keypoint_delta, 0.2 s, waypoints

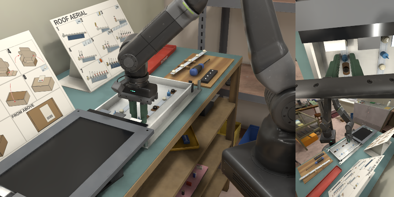R -47 526 865, 0 100 0, -87 0 50, 22. Base. Camera 549, -2 47 88, 100 4 0

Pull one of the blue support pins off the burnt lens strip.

R500500500495500503505500497 B500500500
